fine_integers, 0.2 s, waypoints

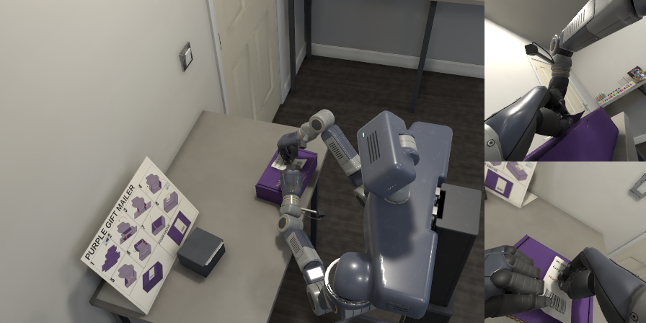R 434 -401 959, 2 14 -99, 99 -11 0, 0, tips 14 39 124, 21 49 125, 4 49 125, -13 51 122, -27 53 109. L 387 -370 963, 22 -89 -40, -10 38 -92, 0, tips 16 -39 124, 17 -51 125, 6 -45 62, -10 -43 56, -22 -42 51. Base. Camera 21 813 2377, 30 -61 -74, -93 -34 -9
43393,-40091,95870,-22668,-20286,-1670,0,1418,3925,12370,2141,4873,12508,417,4879,12478,-1270,5091,12160,-2744,5320,10936,38693,-37008,96312,-3085,25030,-16451,0,1595,-3930,12428,1722,-5072,12543,619,-4481,6249,-1023,-4271,5607,-2212,-4200,5072,0,0,0

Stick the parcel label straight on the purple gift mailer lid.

43395,-40096,95311,-22671,-20278,-1643,0,1549,4905,12019,2150,4698,12349,418,4764,12416,-1269,5162,12160,-2748,5342,10935,38645,-37010,96393,-3063,24986,-16485,0,1800,-4879,12112,1862,-4207,12209,617,-4483,6239,-1056,-4216,5565,-2175,-4203,5056,-3,-26,0
